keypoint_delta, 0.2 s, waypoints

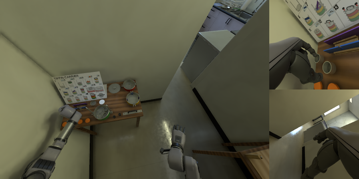R 303 730 73, 45 88 17, 18 -27 95, 96, tips 15 -12 123, 26 105 124, 5 106 125, -16 106 122, -40 102 103. L -589 797 255, -29 94 -18, 69 7 -72, 32, tips 15 -14 124, 23 -79 126, 5 -44 74, -11 -40 66, -27 -38 60. Base. Head 12 58. Camera 886, 0 84 54, 100 0 0

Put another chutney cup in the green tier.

R500500501t500500500 L489518500503498490492497492t500500500i499500500m500500499r500500500l500500500
